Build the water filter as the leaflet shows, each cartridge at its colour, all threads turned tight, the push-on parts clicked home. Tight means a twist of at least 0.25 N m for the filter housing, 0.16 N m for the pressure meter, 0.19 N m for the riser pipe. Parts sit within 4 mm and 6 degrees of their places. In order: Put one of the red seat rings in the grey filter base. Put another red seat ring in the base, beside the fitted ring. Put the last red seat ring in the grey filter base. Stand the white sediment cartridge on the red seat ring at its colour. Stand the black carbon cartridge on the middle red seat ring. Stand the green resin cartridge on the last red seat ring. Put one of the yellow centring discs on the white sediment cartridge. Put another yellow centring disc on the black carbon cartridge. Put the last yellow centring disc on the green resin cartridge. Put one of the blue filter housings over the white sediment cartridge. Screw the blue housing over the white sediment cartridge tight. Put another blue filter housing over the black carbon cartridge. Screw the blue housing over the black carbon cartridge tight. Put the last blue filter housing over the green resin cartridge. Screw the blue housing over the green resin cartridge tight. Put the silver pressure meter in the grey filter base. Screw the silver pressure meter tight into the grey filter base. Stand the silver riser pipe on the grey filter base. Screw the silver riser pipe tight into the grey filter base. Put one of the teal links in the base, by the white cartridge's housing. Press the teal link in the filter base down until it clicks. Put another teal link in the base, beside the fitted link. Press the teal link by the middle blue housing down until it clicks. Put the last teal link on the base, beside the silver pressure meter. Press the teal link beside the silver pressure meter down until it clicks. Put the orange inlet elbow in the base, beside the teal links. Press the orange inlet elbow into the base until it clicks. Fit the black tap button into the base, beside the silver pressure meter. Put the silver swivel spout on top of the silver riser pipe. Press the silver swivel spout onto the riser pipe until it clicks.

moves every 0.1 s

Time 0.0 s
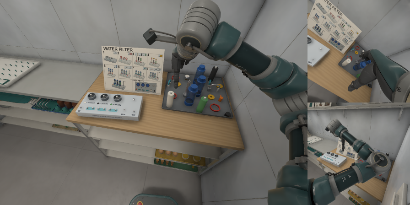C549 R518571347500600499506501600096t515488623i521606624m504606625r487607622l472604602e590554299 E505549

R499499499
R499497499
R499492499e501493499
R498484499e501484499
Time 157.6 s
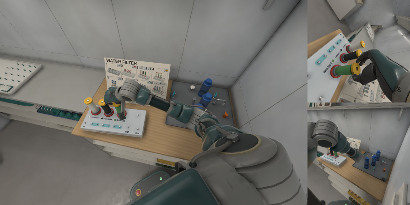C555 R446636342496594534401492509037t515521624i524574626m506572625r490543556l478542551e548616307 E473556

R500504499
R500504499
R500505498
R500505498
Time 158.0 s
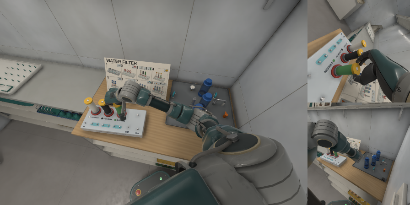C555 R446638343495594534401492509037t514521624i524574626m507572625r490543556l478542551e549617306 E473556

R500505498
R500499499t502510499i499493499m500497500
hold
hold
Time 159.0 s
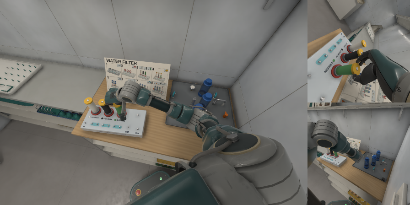C555 R446638343496594534401492509038t514520624i524574625m507572625r490543556l478542551e549617306 E473556

R500499498t500499500i500502500m500502500
R501493499500501500500t500498500i500502500m500503500
R504485500500502500500t500497500i500503500m500504500
R516481505499505500500t500493500i500506500m500507500r500498502l500499502
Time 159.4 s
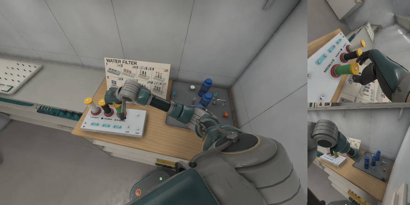C555 R447635343496594534401492511043t514518624i524577625m507575625r490543556l478542551e549616307 E473556

R531484509498509500500t501495500i500504500r500499504l500499503
R544490514496515500500r500498507l501498505
R552495516495519500500t501499500l500499503
R555499518495522500500r500500504
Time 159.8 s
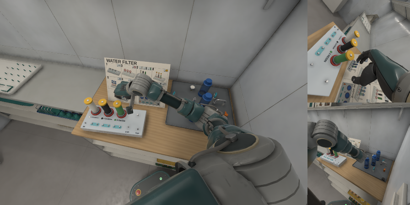C555 R463631348502596530405493529052t515513624i524581625m507581625r490541562l478540556e559614306 E473556

R555501518495524501500r500500502l501499503
R554502518494525501500r500500502
R553502518494526502500l501499503
R553502518494526502500r500500502
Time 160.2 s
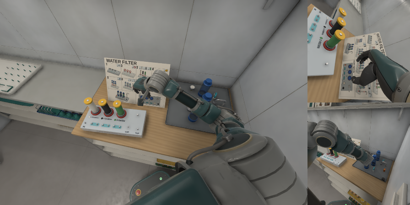C555 R485632356508598520420495560053t515513624i524581625m507581625r490541565l479539559e572612301 E473556

R553502517495526503500r500499501
R553501518495526503500
R553502518496526504500
R554502519496526504500
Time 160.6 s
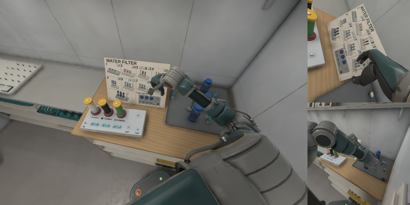C555 R507633364508599509447497585053t515513624i524581625m507581625r490540566l479539559e582609295 E473556

R555502519496525504500e516497484
R556501519497524504500
R556502519498522504500
R556502519499519504500
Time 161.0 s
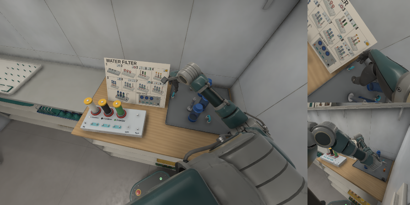C555 R529634372504600502478499598053t515513624i524581625m507581625r490540566l479539559e588608289 E473556

R556502519499515503500
R556502519499509502500
R556502520500504500500
R555502520
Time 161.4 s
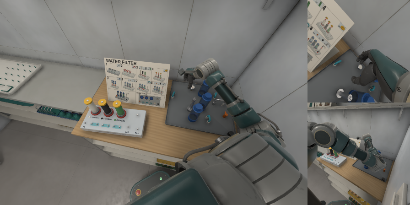C555 R551636380500600499493501600053t515513624i524581625m507581625r490540566l479539559e593604285 E473556

R555501520
R555502519
R554501519
R550502518
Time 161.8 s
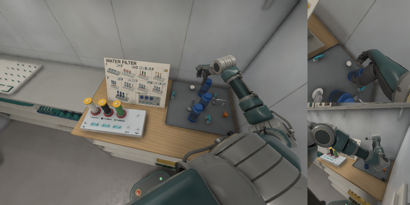C555 R573637389500600500493500600053t515513624i524581625m507581625r490540566l479539559e597599286 E473556

R544501516
R530502510
R517502505
R506502500
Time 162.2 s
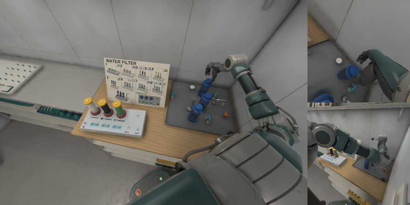C556 R587638394500600500493500600053t515513624i524581625m507581625r490540566l479539559e597595288 E473556

R501500499
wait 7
R499499498
hold
hold
